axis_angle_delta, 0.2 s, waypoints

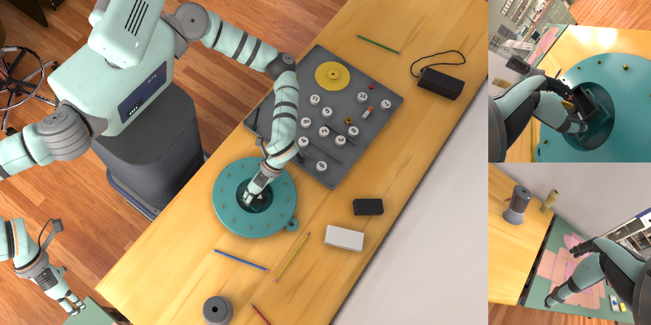R 361 -482 262, 1 0 -100, 94 -34 1, 81, tips 13 -10 103, 18 89 104, 3 90 105. L 515 18 52, 1 -1 -100, 1 100 -1, 55, tips 13 -6 105, 20 -74 105, 5 -74 105. Base. Camera 718 -310 1198, -23 31 -92, 79 61 1

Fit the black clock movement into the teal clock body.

right position: 0.0 0.0 0.0
left position: 0.0 0.1 -0.9; rotation: -0.70 -0.72 0.00 5.1; gripper: 4.1; thumb: 0.4 -4.2 -1.2; index: -0.2 2.1 -0.2; middle: 0.0 2.2 -0.5
base: 0.0 0.0 0.0
